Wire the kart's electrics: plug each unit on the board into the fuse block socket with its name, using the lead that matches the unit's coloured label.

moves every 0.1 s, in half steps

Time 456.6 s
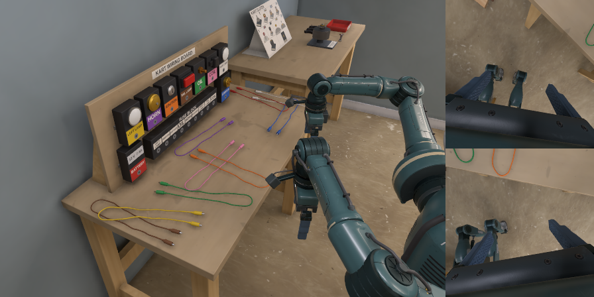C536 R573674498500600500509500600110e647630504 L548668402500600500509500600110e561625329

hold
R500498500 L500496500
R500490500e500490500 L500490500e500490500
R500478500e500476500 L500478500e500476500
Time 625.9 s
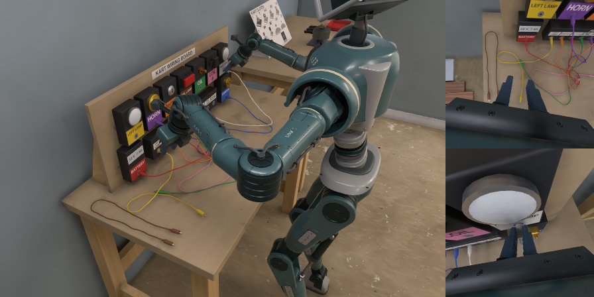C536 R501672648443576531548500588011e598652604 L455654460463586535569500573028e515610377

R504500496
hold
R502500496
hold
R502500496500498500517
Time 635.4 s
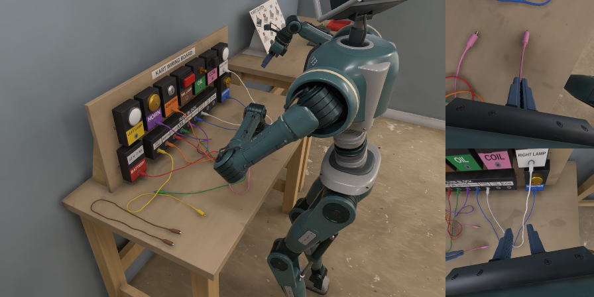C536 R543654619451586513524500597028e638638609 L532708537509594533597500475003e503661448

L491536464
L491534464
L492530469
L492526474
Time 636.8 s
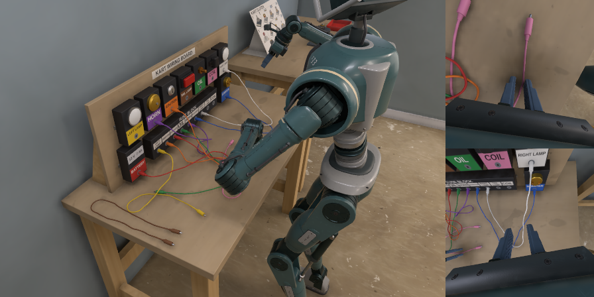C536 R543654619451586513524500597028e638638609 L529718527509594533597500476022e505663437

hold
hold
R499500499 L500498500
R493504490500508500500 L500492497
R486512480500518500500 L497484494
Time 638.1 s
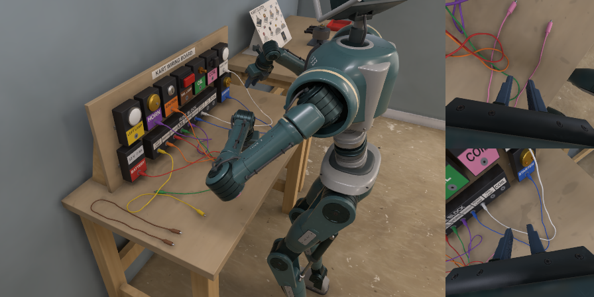C536 R525668593471586541582500558028e600658600 L516698513502593537600500494028e499651419

R465524440500540500500e414418534 L455462458503480500500
R468526442500540500500e409408526 L455462458504480499500
R465530437497544500500e395412500 L450458453504480499500
R457536419497556500500e375418467 L439450444504474502500
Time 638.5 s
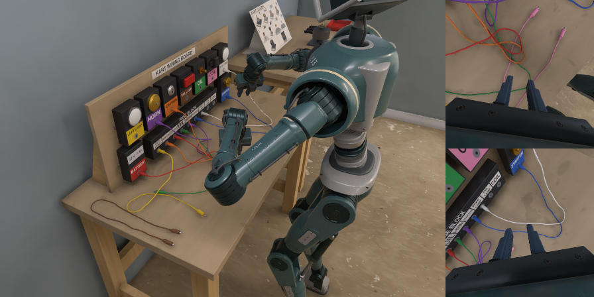C536 R518673581484585549595500531028e580641604 L506690504497592540600499509028e499644407

R450542407500566500500e366436431 L428442433504468502500
R449546402500568500500e381466406 L423438427506466500500
R456556410500562500500e408490400 L423440427504466502500
R465572425497554500500e433498409 L423442427506466503500
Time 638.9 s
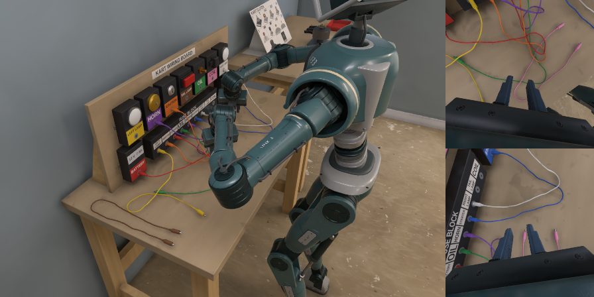C536 R507683563509585553599500484028e555632587 L490678490487590541595499532028e503630392

R476586446497544500500e456506424 L422442426506466503500
R484596468499532501500e478524441 L420442424506466503500
R493596484499520501500 L420444424506466503500
R500582497499510501500 L422446423504466504500
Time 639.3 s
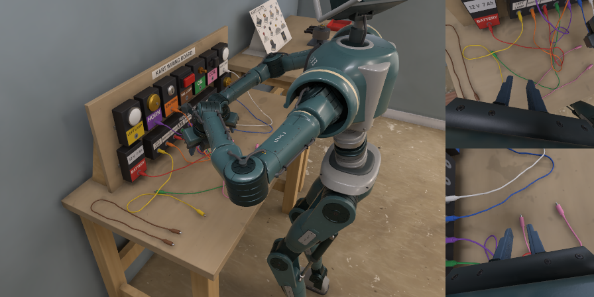C536 R503701555522585549592500460028e548636573 L473666474475588540584499554028e511616381

R501560501499504501500 L424446426503468503500
R501538504 L433450434503470503500
R501522504 L444460446503476503500
L462474462501484501500
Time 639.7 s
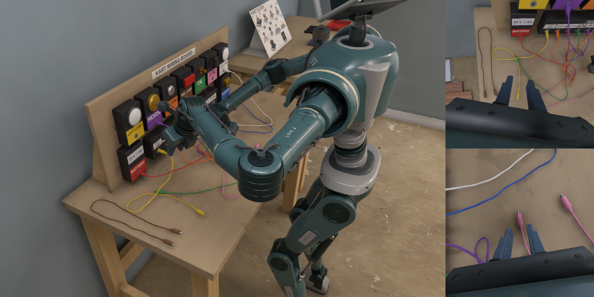C536 R504710556522585548591500458028e549641570 L459656461466587536571499570028e516609376

L478484477501490501500
L490494490
hold
hold
hold
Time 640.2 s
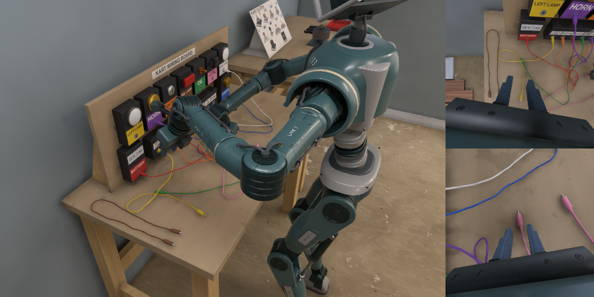C536 R504711556522585548591500458028e549641571 L456654458464587535568499573028e517608376

hold
hold
L501500501
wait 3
R503508506
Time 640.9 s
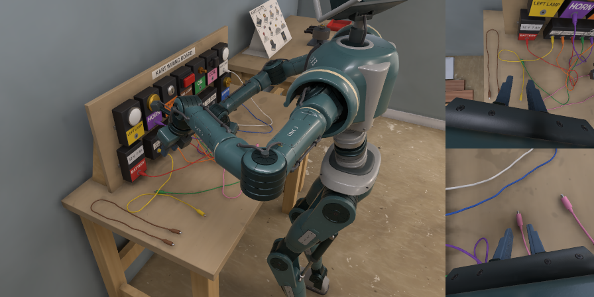C536 R504711556522585548591500458028e549641571 L456654458464587535568499573028e517608376

R504516513500502500500
R508524520
R509528524
R511528523501500499500
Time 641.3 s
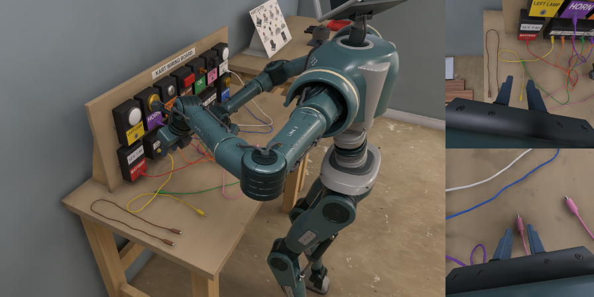C536 R505715559522585548591500457028e551643572 L456654458464587535568499573028e517608376

R508526517
R505520511500500500500
R503514509
R501508504
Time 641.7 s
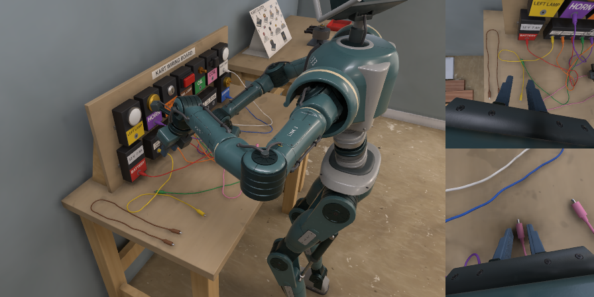C536 R507719562523585548590500457028e553645573 L456654458464587535568499573028e517608376

hold
hold
R500502500500500500472
hold
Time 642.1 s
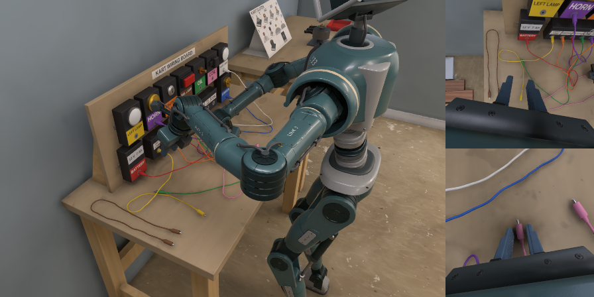C536 R507720562523585548590500457021e553645573 L456654458464587535568499573028e517608376

hold
hold
hold
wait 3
R499492501
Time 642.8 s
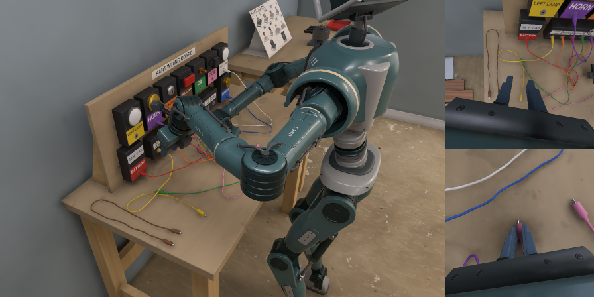C536 R507720562523585548590500457012e553645573 L456654458464587535568499573028e517608376

R499482501
R500462503e495478518
R500444503500498500500e496468525
R500422506500494500500e496458534
